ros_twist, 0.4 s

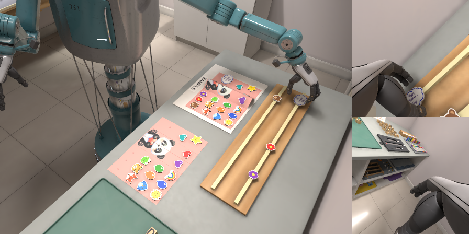R 456 -121 171, 0 0 -100, 100 0 0, 96, tips 15 -12 123, 21 106 124, 4 106 125. L 19 811 61, 1 0 -100, -35 -94 0, 60, tips 15 -9 124, 21 -84 125, 4 -85 125. Base. Camera 915 604 781, -65 -22 -73, -32 95 0

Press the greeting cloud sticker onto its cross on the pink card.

right_twist: {linear: {x: 0.000, y: 0.000, z: 0.000}, angular: {x: 0.00, y: 0.00, z: 0.00}}
right_gripper: {position: 0.096}
right_thumb: {thumb_x: 0.000, thumb_y: 0.000, thumb_z: 0.000}
right_index: {index_x: 0.000, index_y: 0.000, index_z: 0.000}
right_middle: {middle_x: 0.000, middle_y: 0.000, middle_z: 0.000}
left_twist: {linear: {x: -0.037, y: 0.033, z: -0.016}, angular: {x: 0.01, y: -0.01, z: -0.03}}
left_gripper: {position: 0.060}
left_thumb: {thumb_x: 0.000, thumb_y: 0.000, thumb_z: 0.000}
left_index: {index_x: 0.000, index_y: 0.000, index_z: 0.000}
left_middle: {middle_x: 0.000, middle_y: 0.000, middle_z: 0.000}
cmd_vel: {linear: {x: 0.000, y: 0.000}, angular: {z: 0.000}}
